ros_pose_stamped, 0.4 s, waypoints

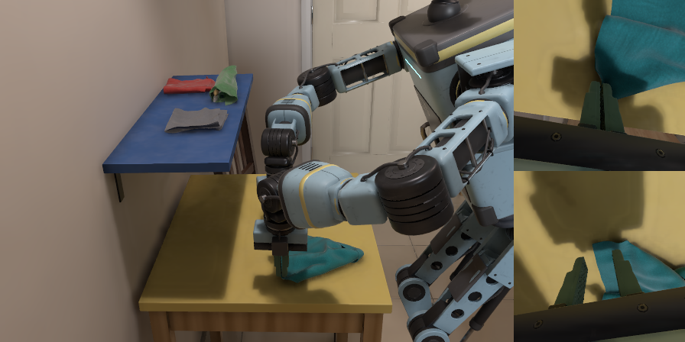R 477 103 39, 0 21 -98, -99 -15 -3, 33. L 470 290 35, 1 -9 -100, -100 4 -1, 2. Base. Camera 435 1187 715, 8 -90 -44, -100 -6 -5
right_pose: {position: {x: 0.4767, y: 0.1034, z: 0.0393}, orientation: {x: -0.754, y: 0.649, z: 0.070, w: 0.078}}
right_gripper: {position: 0.0325}
left_pose: {position: {x: 0.4696, y: 0.2900, z: 0.0348}, orientation: {x: 0.691, y: -0.722, z: 0.033, w: 0.028}}
left_gripper: {position: 0.0019}
base: {forward: 0.0000, left: 0.0000, turn_left: 0.000}

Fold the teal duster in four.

right_pose: {position: {x: 0.4800, y: 0.1142, z: 0.0210}, orientation: {x: -0.736, y: 0.664, z: 0.096, w: 0.094}}
left_pose: {position: {x: 0.4697, y: 0.2900, z: 0.0348}, orientation: {x: 0.691, y: -0.722, z: 0.033, w: 0.028}}
left_gripper: {position: 0.0029}
base: {forward: 0.0001, left: 0.0000, turn_left: 0.000}
